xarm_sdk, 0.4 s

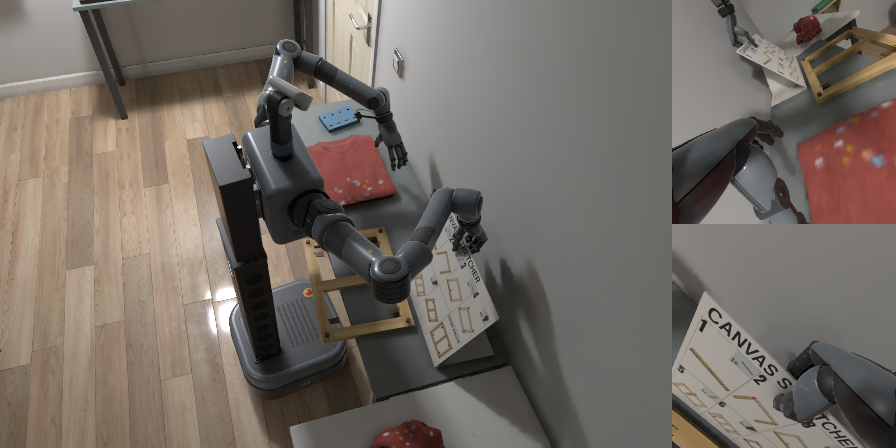R 480 -341 238, -40 -4 -92, 91 -12 -39, 0, tips 17 37 123, 24 51 123, 6 50 124, -13 50 121. L 501 182 130, 0 0 -100, -14 99 0, 96, tips 17 20 118, 30 -113 119, 6 -114 121, -19 -114 117. Base. Camera -244 -1053 1575, 25 56 -79, 92 -39 2
right.set_servo_cartesian([479.9, -341.0, 238.2, -156.8, 5.0, 84.6])
right.set_gripper_position(0)
right.move_thumb(16.7, 36.7, 122.9)
right.move_index(23.9, 51.0, 123.3)
right.move_middle(5.6, 50.4, 124.1)
right.move_ring(-12.8, 49.9, 120.9)
left.set_servo_cartesian([500.9, 182.4, 130.1, -179.8, 0.0, -172.0])
left.set_gripper_position(850)
left.move_thumb(17.0, 19.7, 118.0)
left.move_index(29.9, -113.3, 119.3)
left.move_middle(5.6, -114.3, 120.9)
left.move_ring(-18.7, -113.8, 117.2)
base.move(0.0, 0.0, 0.0)

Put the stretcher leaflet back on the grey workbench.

right.set_servo_cartesian([487.8, -280.6, 238.5, -157.0, 5.3, 84.2])
right.move_thumb(19.6, 56.7, 114.9)
right.move_index(22.9, 41.8, 119.1)
right.move_middle(5.6, 43.5, 120.2)
right.move_ring(-12.8, 45.1, 118.4)
left.set_servo_cartesian([500.9, 182.0, 130.1, -179.7, 0.0, -172.0])
left.move_thumb(16.8, 20.1, 117.8)
left.move_index(29.8, -113.5, 119.1)
left.move_middle(5.6, -114.4, 120.8)
left.move_ring(-18.7, -114.3, 116.8)
